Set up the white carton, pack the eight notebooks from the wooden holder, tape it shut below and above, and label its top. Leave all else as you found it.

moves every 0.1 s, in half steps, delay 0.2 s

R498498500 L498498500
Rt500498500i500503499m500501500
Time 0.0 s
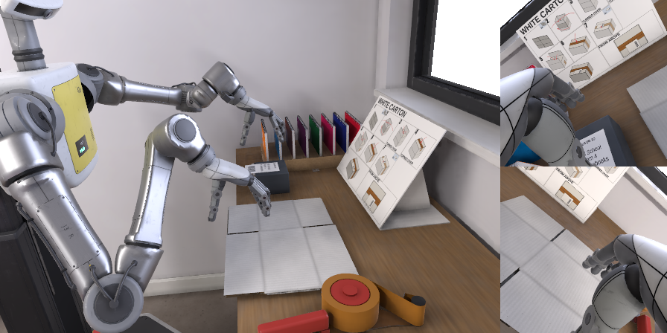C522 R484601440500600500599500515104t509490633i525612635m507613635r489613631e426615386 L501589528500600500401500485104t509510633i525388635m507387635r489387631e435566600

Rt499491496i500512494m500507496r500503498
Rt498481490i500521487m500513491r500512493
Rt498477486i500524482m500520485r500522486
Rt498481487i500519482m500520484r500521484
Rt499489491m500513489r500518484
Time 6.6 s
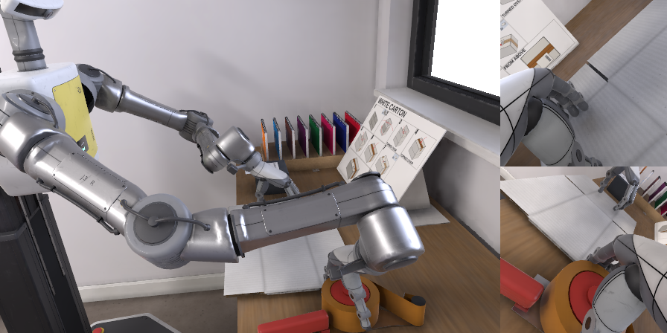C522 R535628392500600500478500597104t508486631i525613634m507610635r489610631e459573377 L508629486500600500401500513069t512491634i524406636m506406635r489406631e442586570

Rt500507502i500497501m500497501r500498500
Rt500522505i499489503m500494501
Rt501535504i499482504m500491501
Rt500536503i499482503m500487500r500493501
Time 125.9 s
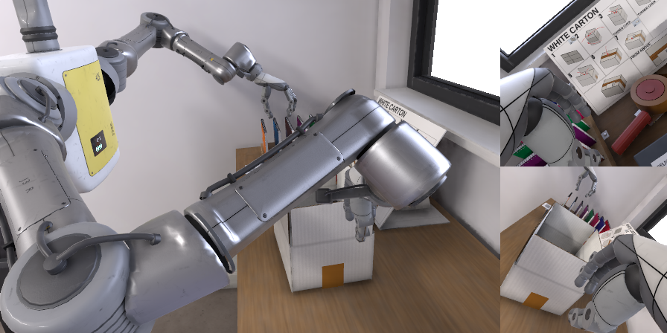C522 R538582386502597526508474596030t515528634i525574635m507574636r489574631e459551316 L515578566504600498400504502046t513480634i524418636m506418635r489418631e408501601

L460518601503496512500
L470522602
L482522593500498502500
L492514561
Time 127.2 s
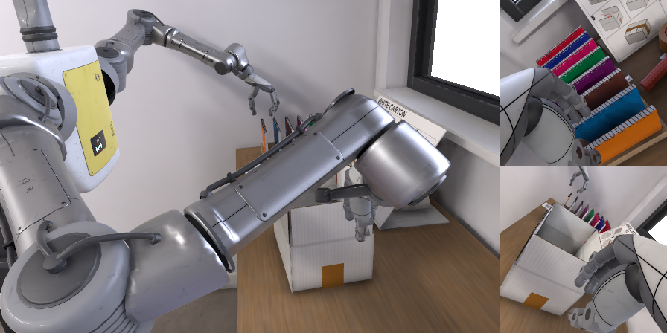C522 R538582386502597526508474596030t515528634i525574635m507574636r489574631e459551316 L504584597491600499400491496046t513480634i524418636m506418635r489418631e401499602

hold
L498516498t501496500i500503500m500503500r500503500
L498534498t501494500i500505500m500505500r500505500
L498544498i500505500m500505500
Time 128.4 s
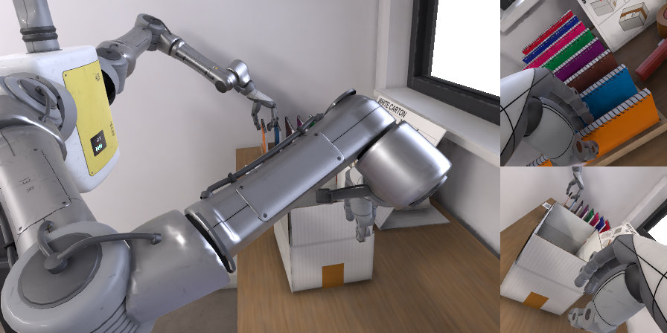C522 R539582386502597526508474596030t515528634i525574635m507574636r489574631e459551316 L505600597491600499400491496020t515469634i524432636m506432635r489432631e406504603

L500506500t501496500i500506500m500505500r500505500e512500499
Lt501496500i500506500m500505500r500505500e508500500
L500500498t501496500i500506500m500505500r500505500
L498502498t500501500i500502499m500505500r500505500
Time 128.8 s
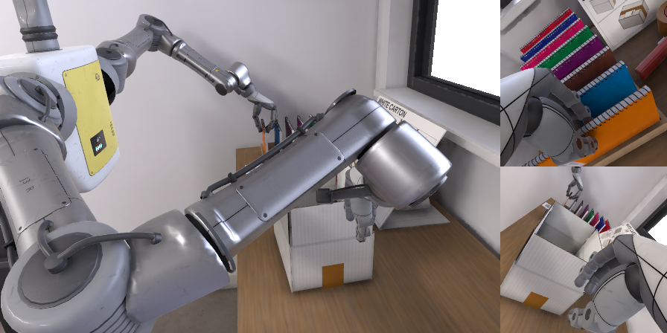C522 R539582386502597526508474596030t515528634i525574635m507574636r489574631e459551316 L505601597491600499400491496008t516464634i525440636m506440635r489439631e407504602

L498502498t500498500i500503499m500501500r500506500
Lt501488496i499507497m500501498r500506500
L498502498t503477492i498511496m500503497r500504499
L498502498t503472489i497513495m500505497r500505498
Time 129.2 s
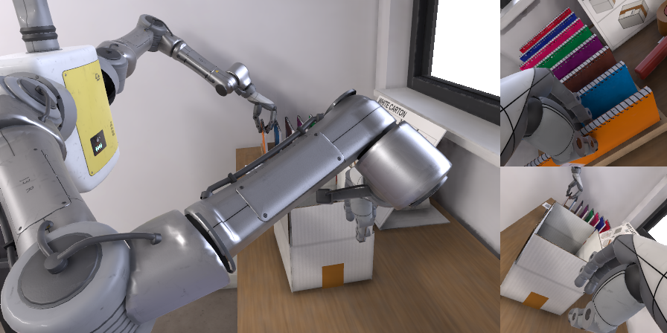C522 R539582385502597526508474596030t515528634i525574635m507574636r489574631e459551316 L505602597491600499400491496007t516465635i525443635m506442635r489444632e407505603

Lt503473490r500506497
Lt503474490i498514494
Lt503474490
L498498500t503474489i498513494
L498488498t503474490
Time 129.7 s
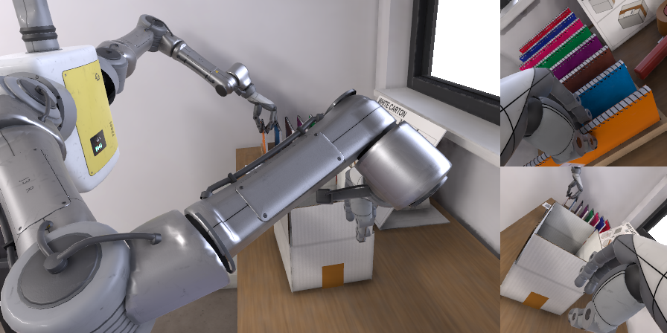C522 R539582385502597526508474596030t515528634i525574635m507574636r489574631e459551316 L505602597491600499400491496004t516464634i526444635m507443634r489444632e407505603

L498470498t503474490
L498440498t503474489
L498416496t503474489
L499406480t503474489
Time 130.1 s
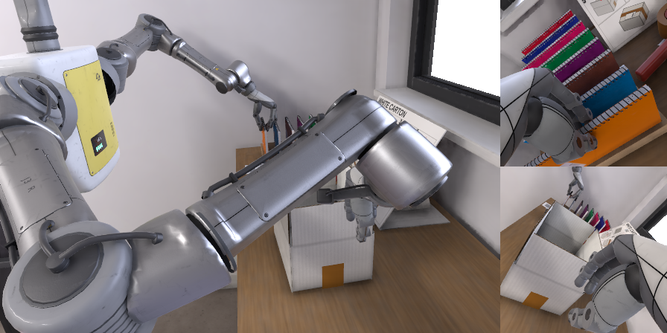C522 R539582386502597526508474596030t515528634i525574635m507574636r489574631e459551316 L505594597491600499400491496004t516463634i526443635m507442634r489443632e405503602

L502408460t503474490
L508414435t503475490i496514494
L511418417t503475490
L514422405t503475490
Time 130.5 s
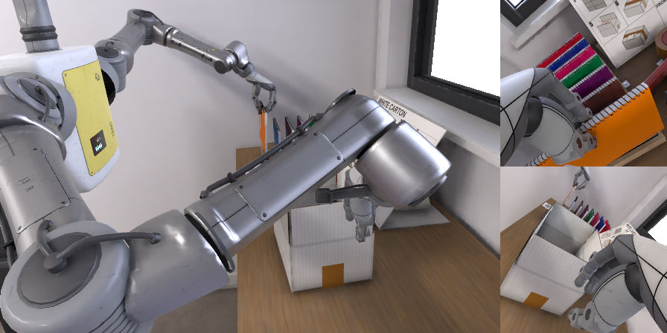C522 R538582386502597526508474596030t515528634i525574635m507574636r489574631e459551316 L506578589491600499400491496004t516462634i525442636m507442634r489444632e401498601

L518426401t503475490i498515493
L526436396500500498500t503475490i498516493e552490493
L535446392t503475490
L545456387500498496500t502475491
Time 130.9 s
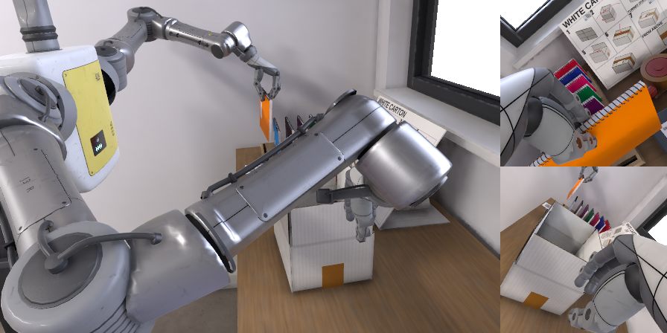C522 R538582386502597526508474596030t515528634i525574635m507574636r489574631e459551316 L511562566492600499400492496004t516462634i524442636m507442634r489444632e406496601

L551468383500496496500t502475491m499504499
L555474380500498496500t502475490
L555474380500498496500t502475490m500504498
L555474380500498494500t502475490r500506497e613496453
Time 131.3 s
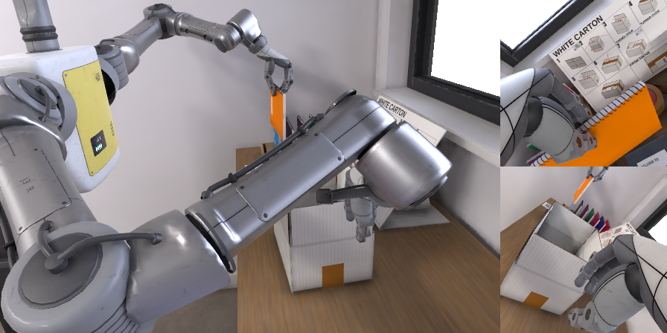C522 R539582385502597526508474596030t515528634i525574635m507574636r489574631e459551316 L521556545494600500400494494004t516462634i524442636m506442635r489444632e425496597

L553476379500498494500t502475490e613492443
L548476377500498494500t502475490e608490435
L540478377500496494500t502475490
L528480378502496494500t502475490
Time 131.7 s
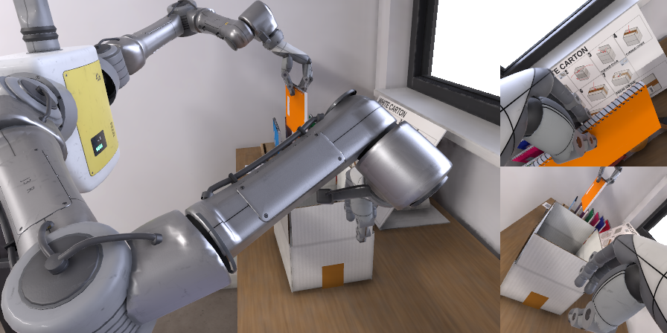C522 R539582385502597526508474596030t515528634i525574635m507574636r489574631e459551316 L532551519497600499400497492004t516462634i524442636m507442635r489445631e448495585

L516484377502498494500t502475490
L504488375500500492500t502475490e577496421
L494490372500500492500t502475490e571492415
L480492371500500492500t502475490e567492410
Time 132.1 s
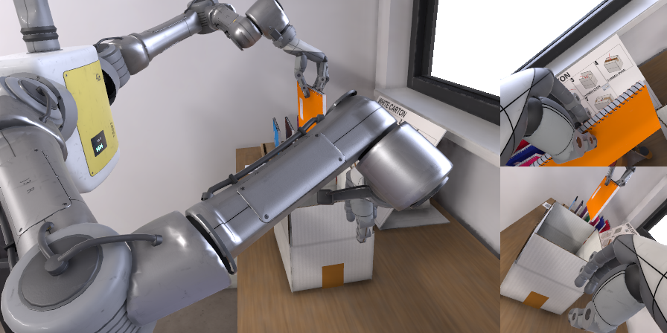C522 R539582385502597526508474596030t515528634i525574635m507574636r489574631e459551316 L537548493502600500401502490004t516462634i524442636m507442635r489445631e466493569

L472494369502502492500t502475490e562494404
L470496370502502492500t502475490e558494396
L470496370500500492500t501475490e553496386
L468496372500500492500t501475490e545496383
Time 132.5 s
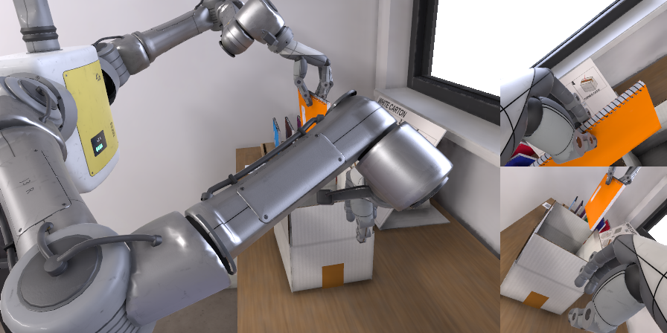C522 R539582385502597526508474596030t515528634i525574635m507574636r489574631e459551316 L533548465507600501401507491004t516462634i524442636m507442635r489445631e479491549

L468496380500500492500t501475490e535496388
L479496425t501475490i498515494e519498427
L490498475t501475490m499504499
Lt501475490
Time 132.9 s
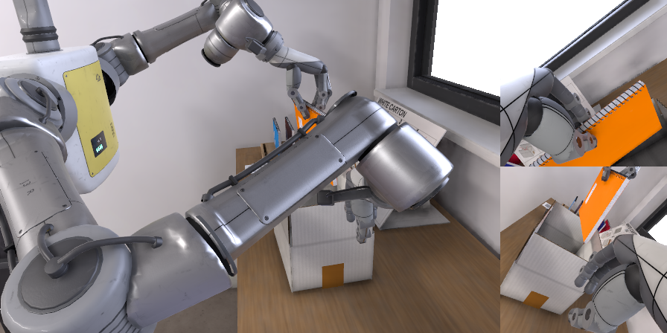C522 R539582385502597526508474596030t515528634i525574635m507574636r489574631e459551316 L528547441512599501401512490004t516462634i524441636m507442635r489445631e486490527

Lt501476490i498516493
Lt501476490
Lt501475490
L496518500500500506500t501475490i496514494
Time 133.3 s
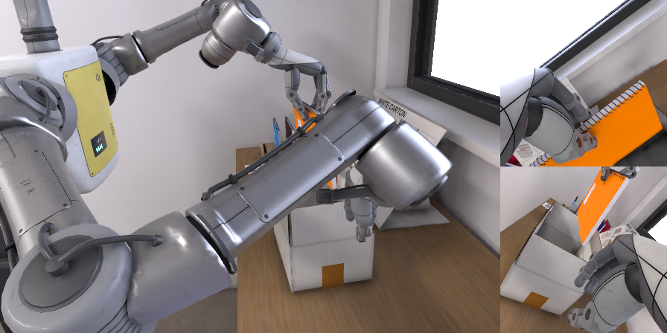C522 R539582386502597526508474596030t515528634i525574635m507574636r489574631e459551316 L528547441512599501401512490004t516463634i526442636m506442635r489444632e486490527

L492556500499500516500t501475490
L490588503498500526500t501475490
L492598502496500528500t501475490e518562497
L490598503496500528500t501475491i498515494e514556499
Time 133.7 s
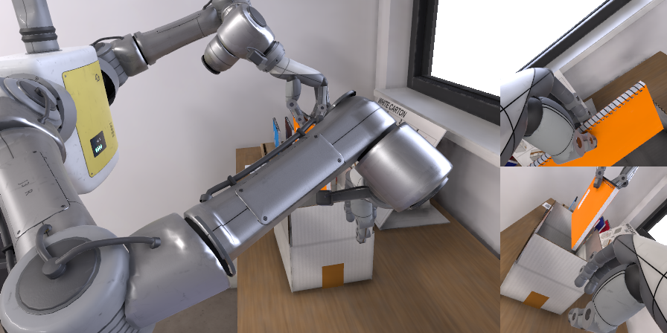C522 R538582385502597526508474596030t515528634i525574635m507574636r489574631e459551316 L527558441501600500400501490004t516462634i524442636m506442635r489444631e488496527

L488594501496500526500t501475491
L486588501497500524500t501475490
L488580501497500522500t501475490
L490576501497500520500t501475490
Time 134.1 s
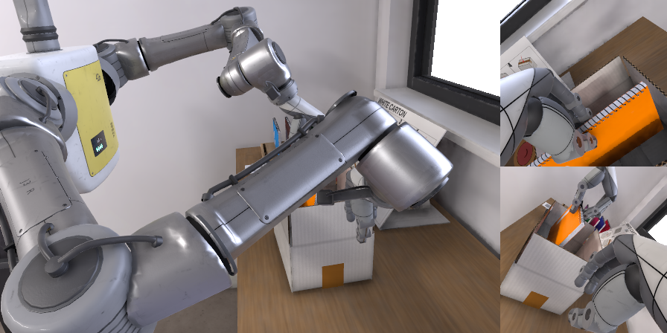C522 R539582385502597526508474596030t515528634i525574635m507574636r489574631e459551316 L524579440481598498402481490004t516463634i526442636m506442635r489444632e491509527

L490576501497500518500t501475490
L488574501497500518500t501475490e504548494
L488576501497500518500t501475490e503548488
L490558503499500514500t501475490
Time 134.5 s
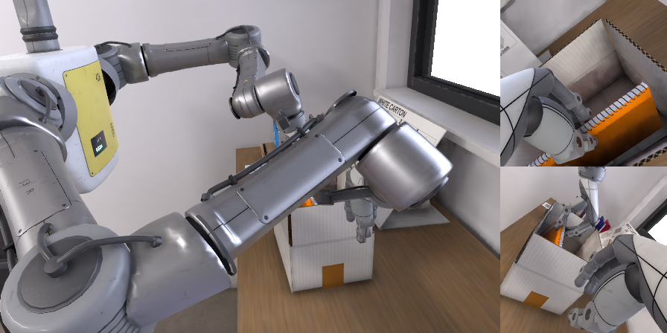C522 R539582385502597526508474596030t515528634i525574635m507574636r489574631e459551315 L522596440467594496406467491004t516463634i526442636m506442635r489444632e492520525

L494526502t501475490
Lt501475490
Lt501474490i496513494m500503498
Lt501474490
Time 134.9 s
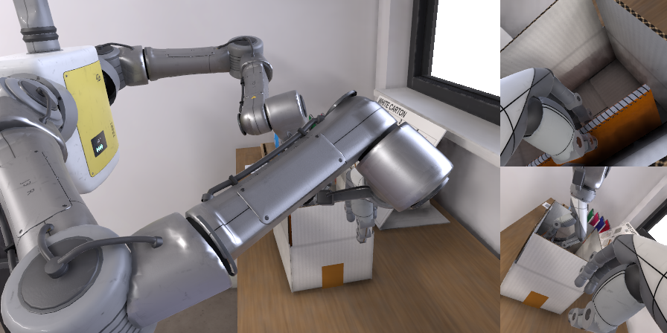C522 R539582385502597526508474596030t515528634i525574635m507574636r489574631e459551316 L520603440461592496408461491004t516463634i526443636m506442635r489444632e492525525

Lt501474489
Lt501474490r500507496
L498498504t501474490
Lt501474490
Lt501474490r500506497
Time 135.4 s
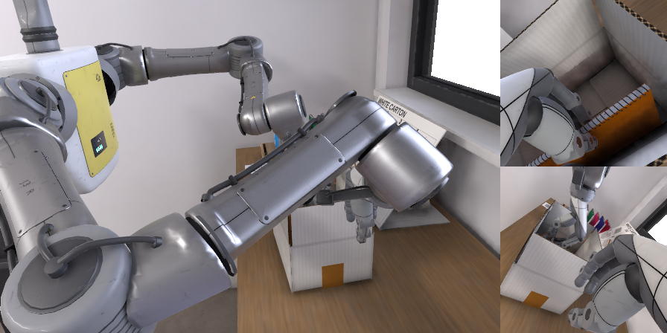C522 R539582385502597526508474596030t515528634i525574635m507574636r489574631e459551316 L520603440461592496408461491004t516463634i525443635m506442635r489444631e492525525

L498498502t501474490
Lt501474490
L500500502t500480493i498510496m500503499r500505498
L510506503500500492500t500493498i499504499m500501500r500502499
L520512505501500484500t500501500i500499500m500499500r500499500
L526518504503500482500
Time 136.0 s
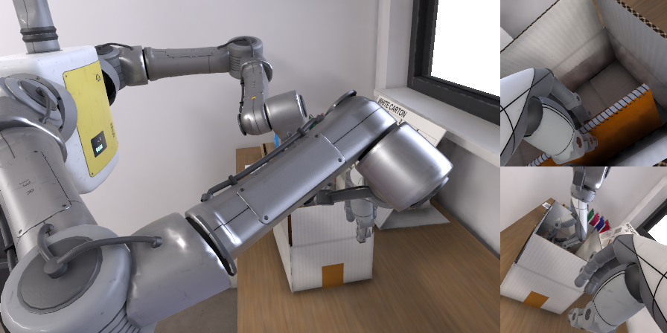C522 R539582385502597526508474596030t515528634i525574635m507574636r489574631e459551316 L522604440463593496408463491005t516463634i525442636m506442635r488443631e492525525

L526520504503498480500t500501500i500499500m500499500r500499500
L526522504503498478500i500499500m500499500
L524522505502500474500t500502500i500497500m500497500r500498499
L520522505502500472500t499505499i500491499m500492500r500492499
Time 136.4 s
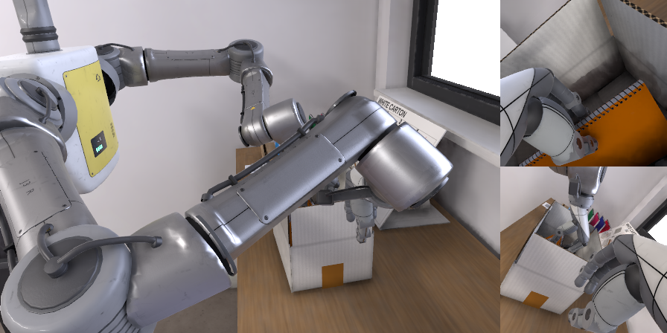C522 R539582385502597526508474596030t515528634i525574635m507574636r489574631e459551316 L529608441476597498403476490009t516466634i525440636m506440635r488440632e492528524

L518520505502500472500t499508499i500486499m500489500r501491499
L516518505502500470500t498511499i500483498m500488500r501486499e499524490
L512506503502500470500t498510500i500486499m500489500r501483499e500514492
L504462502501500486500t499508500i500491500m500489500r500483499e502484498
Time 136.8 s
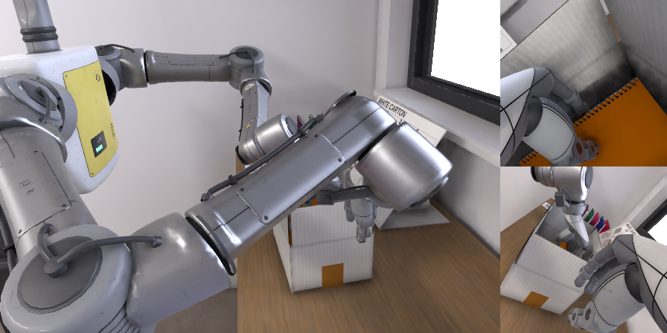C522 R539582385502597526508474596030t515528634i525574635m507574636r489574631e459551316 L534613442496600500401496490030t515474634i525426635m506429635r489429631e492533523

L496414502498500504500t499504500i500497501r500487499e504444506
Re506504506 L494386502497500514500t500501500i500500501r500498501e501420512
L492384502499500516500r500504501e499420510
L494388506499500516500t500499500r500506501e495422512
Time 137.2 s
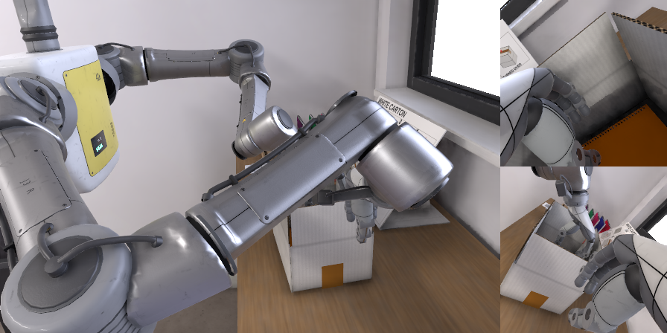C522 R539582385502597526508474596030t515528634i525574635m507574636r489574631e459551316 L535599442499600499400498490047t513481634i525418635m506418635r489412630e492523525

L497396514499500516500
L500414540499500512500
L506436570
L512464601
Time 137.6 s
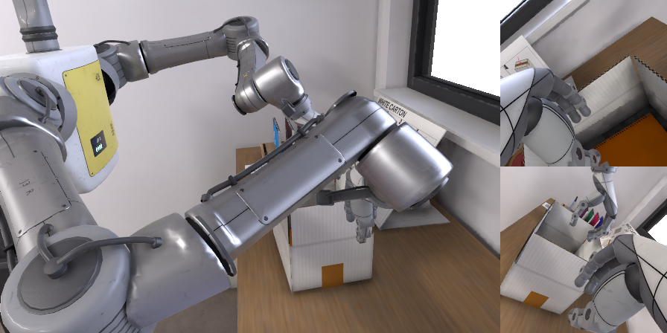C522 R539582385502597526508474596030t515528634i525574635m507574636r489574631e459551316 L534578445489599498401489490046t514481634i525418635m506418635r489418631e490509530

L518484625e464488594
L520494635502500498500
L523496637502500496500
L520498635
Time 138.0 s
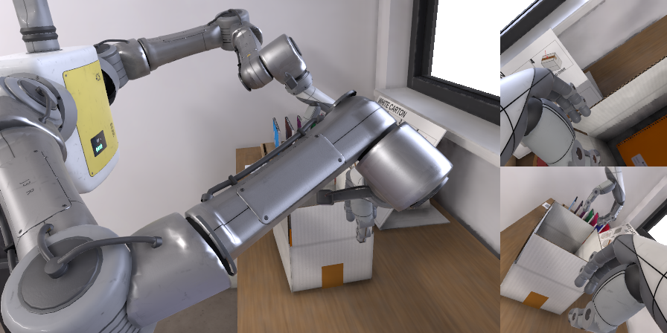C522 R539582385502597526508474596030t515528634i525574635m507574636r489574631e459551316 L538574469489599498401489490046t514480634i525418635m506418635r489418631e483506550

L518498635500500496500e441502588
L510498636e437498582
L502500636502500496500e433500578
L490502633e428498573
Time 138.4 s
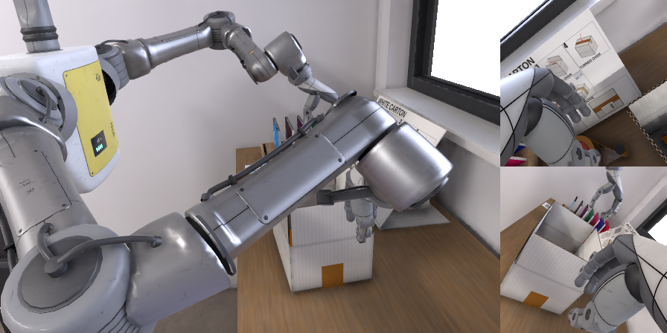C522 R539582385502597526508474596030t515528634i525574635m507574636r489574631e459551316 L542574498491600498401491490046t514480634i525418635m506418635r489418631e470506570

L480506629500502498500e424502569
L468508628e416500567
L456510629500502498500e410496562
L448512627
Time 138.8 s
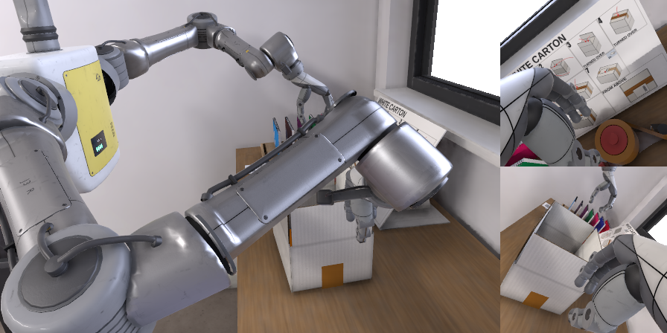C522 R539582385502597526508474596030t515528634i525574635m507574636r489574631e459551316 L539575525493600499401493492046t514480634i525418635m506418635r489418631e453506585

L446512626500504500500
L448512625500504500500
L448512625
L451512619500502500500
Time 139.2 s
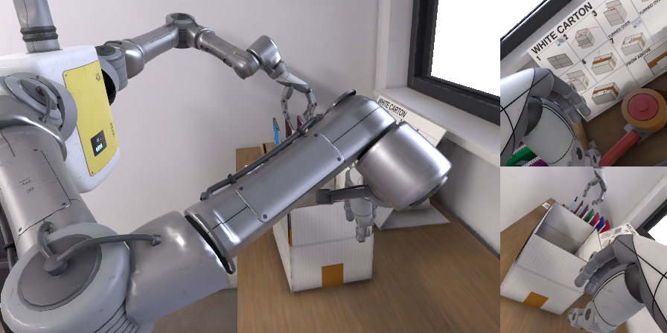C522 R538582385502597526508474596030t515528634i525574635m507574636r489574631e459551316 L529578552494600499400494494046t514480634i525418635m506418635r489418631e431504597

L455510613500504500500
L461514615
L465516618
L477518616e476490501
